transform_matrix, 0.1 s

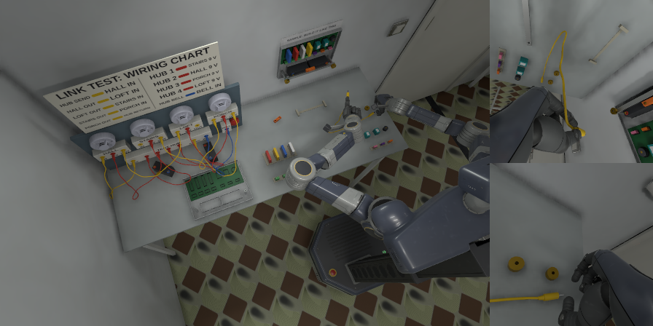R 624 -239 48, 0 0 -100, 95 -33 0, 14, tips 17 27 107, 18 67 108, 6 43 74, -10 40 66, -22 39 59. L 606 17 300, 91 -41 3, 8 25 97, 0, tips 15 -38 125, 16 -56 125, 6 -44 68, -10 -41 60, -21 -41 54. Base. Camera 57 663 1474, 34 -10 -93, -34 -94 -3
right matrix: 0.325 0.946 -0.004 0.624 0.946 -0.325 -0.001 -0.239 -0.003 -0.003 -1.000 0.048; gripper: 0.014; thumb: 0.017 0.027 0.107; index: 0.018 0.067 0.108; middle: 0.006 0.043 0.074; ring: -0.010 0.040 0.066; little: -0.022 0.039 0.059
left matrix: 0.404 0.078 0.911 0.606 0.878 0.247 -0.410 0.017 -0.257 0.966 0.031 0.300; gripper: 0.000; thumb: 0.015 -0.038 0.125; index: 0.016 -0.056 0.125; middle: 0.006 -0.044 0.068; ring: -0.010 -0.041 0.060; little: -0.021 -0.041 0.054
base: 0.000 0.000 0.000

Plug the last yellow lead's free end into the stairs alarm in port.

right matrix: 0.354 0.935 -0.005 0.628 0.935 -0.354 -0.001 -0.238 -0.003 -0.004 -1.000 0.046; gripper: 0.013; little: -0.021 0.039 0.059
left matrix: 0.404 0.078 0.911 0.606 0.878 0.247 -0.410 0.018 -0.257 0.966 0.032 0.300; thumb: 0.016 -0.044 0.123; index: 0.017 -0.051 0.124; middle: 0.006 -0.044 0.067; little: -0.021 -0.040 0.054
